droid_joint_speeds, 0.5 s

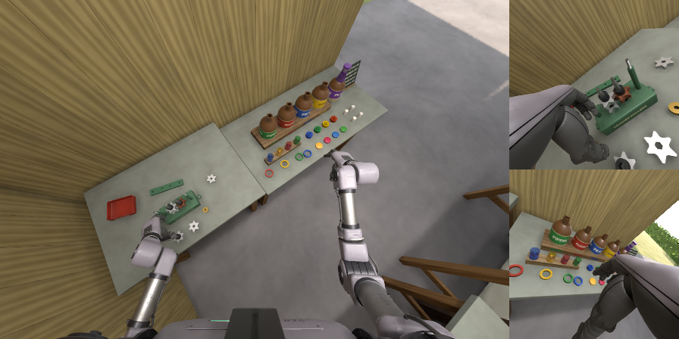R joints 5 15 100 13 -68 3, 514 -351 219, 0 0 -100, 100 0 0, 96, tips 15 -12 123, 26 105 124, 5 106 125, -16 106 122, -40 102 103. L joints -39 19 114 -17 -49 59, 255 402 139, 0 0 -100, -82 -57 0, 53, tips 15 -13 125, 24 -80 125, 5 -81 125, -14 -80 122, -35 -81 110. Torso joints 706. Base. Camera 216 0 954, 36 0 -93, 0 -100 0

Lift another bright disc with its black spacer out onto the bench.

[-0.01, 0.00, 0.00, 0.00, 0.00, 0.00, 0.00, 0.000, 0.000, 0.000, 0.000, 0.000, 0.000, 0.000, 0.000, 0.000, 0.000, 0.000, 0.000, 0.000, 0.000, 0.000, 0.47, 0.03, -0.18, 0.23, -0.23, -0.24, 0.45, 0.000, 0.000, 0.000, 0.000, 0.000, 0.000, 0.000, 0.000, 0.000, 0.000, 0.000, 0.000, 0.000, 0.000, 0.000, 0.000, 0.000, 0.000, 0.000]
